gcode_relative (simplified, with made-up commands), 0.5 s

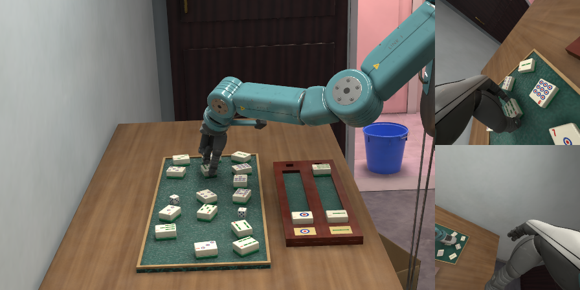R 469 24 1391, 0 0 -100, 100 0 0, 96, tips 15 -12 123, 21 106 124, 4 106 125. L 605 229 831, 17 12 -98, -58 82 0, 24, tips 15 -19 125, 15 -72 126, 7 -44 74. Base. Camera 33 1584 1424, 35 -87 -35, -93 -36 -5

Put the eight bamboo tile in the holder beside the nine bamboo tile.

T2 G91 G1 X-10.6 Y-0.9 Z25.7 A0.0 B-0.1 C-4.0 S7.5
T2 M100 (thumb) 1.1 -11.5 -2.2
T2 M100 (index) 2.3 11.8 -3.3
T2 M100 (middle) 0.0 0.0 -3.1
